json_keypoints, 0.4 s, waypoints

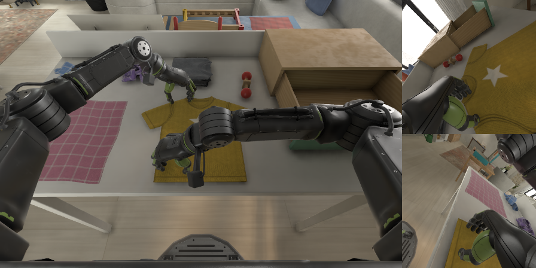R 328 76 889, 0 0 -100, 21 98 0, 49, tips 15 15 125, 21 79 125, 4 79 125, -12 80 122, -28 82 110. L 605 75 887, 0 0 -100, -24 97 0, 49, tips 15 -15 125, 21 -79 125, 4 -79 125, -12 -80 122, -28 -82 110. Base. Head 0 54. Camera 97 0 1372, 59 0 -81, 0 -100 0
{"right": {"points": [328.0, 76.0, 1009.3, 321.0, 42.3, 889.3, 335.3, 110.2, 889.4], "thumb": [14.9, 14.6, 124.6], "index": [21.0, 79.0, 125.2], "middle": [4.1, 79.2, 125.3], "ring": [-12.4, 80.2, 121.7], "little": [-27.6, 82.2, 109.5]}, "left": {"points": [604.9, 74.5, 1006.6, 596.2, 108.3, 886.7, 613.1, 40.9, 886.6], "thumb": [15.0, -14.7, 124.6], "index": [20.9, -79.0, 125.2], "middle": [4.1, -79.3, 125.3], "ring": [-12.4, -80.3, 121.7], "little": [-27.6, -82.2, 109.6]}, "base": [0.0, 0.0, 0.000], "head": [0.000, 0.941]}

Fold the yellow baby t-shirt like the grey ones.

{"right": {"points": [326.1, 76.2, 991.4, 319.2, 42.7, 871.3, 333.4, 110.3, 871.5], "thumb": [15.4, 14.7, 124.2], "index": [20.9, 79.2, 125.2], "middle": [4.1, 78.5, 125.2], "ring": [-12.5, 80.5, 121.7]}, "left": {"points": [610.6, 71.9, 986.6, 602.0, 105.6, 866.6, 618.8, 38.5, 866.5], "thumb": [15.4, -14.7, 124.2], "index": [20.9, -79.2, 125.2], "middle": [4.1, -78.9, 125.2], "ring": [-12.5, -80.0, 121.7]}, "base": [0.1, 0.1, 0.000]}
